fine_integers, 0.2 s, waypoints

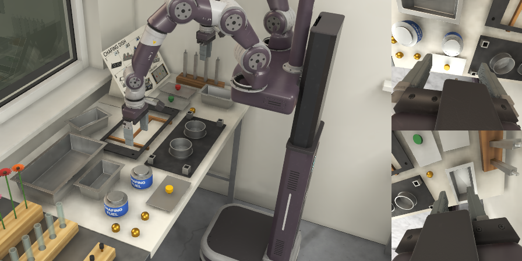R 399 -259 1020, 0 1 -100, -11 -99 -1, 40. L 382 418 991, 0 -1 -100, 0 -100 1, 94. Base. Camera -277 1519 1861, 31 -77 -55, -92 -39 4
39919,-25950,101958,-31286,1648,73,3986,38247,41825,99090,31317,-2,-72,9400,0,0,0

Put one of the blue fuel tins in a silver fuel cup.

39919,-25950,101958,-31291,1651,81,4066,37066,52198,93090,31419,0,-11,9400,6,-9,-4
